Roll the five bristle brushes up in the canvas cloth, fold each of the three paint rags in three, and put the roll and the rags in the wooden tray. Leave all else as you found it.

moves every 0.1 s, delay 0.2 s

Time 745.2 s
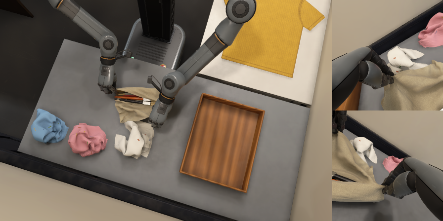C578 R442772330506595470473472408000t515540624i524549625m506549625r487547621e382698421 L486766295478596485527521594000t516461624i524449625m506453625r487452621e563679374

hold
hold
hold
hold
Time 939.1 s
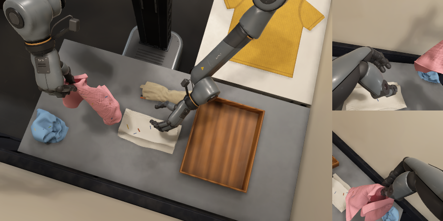C578 R435667302509600499497499400000t517535625i524551625m506550626r487548621e372606397 L492734295420557516520500598045t517484623i526423624m506423624r485422621e573647364

hold
hold
hold
hold
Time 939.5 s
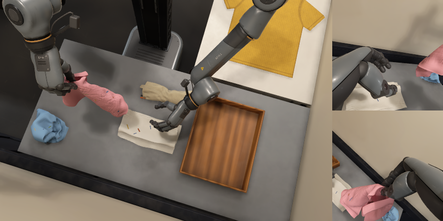C578 R436665303509600499497500400000t517535625i524551625m506550626r487548621e373605397 L492734295420557516520500598045t517484623i526423624m506423624r485422621e573647364

hold
hold
hold
hold
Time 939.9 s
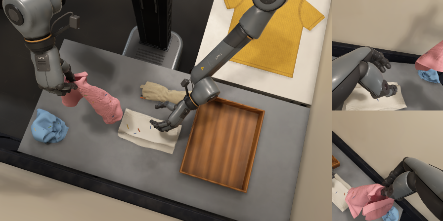C578 R436665303509600499497500400000t517535625i524551625m506550626r487548621e373605397 L492734295420557516520500598045t517484623i526423624m506423624r485422621e573647364

hold
hold
hold
hold
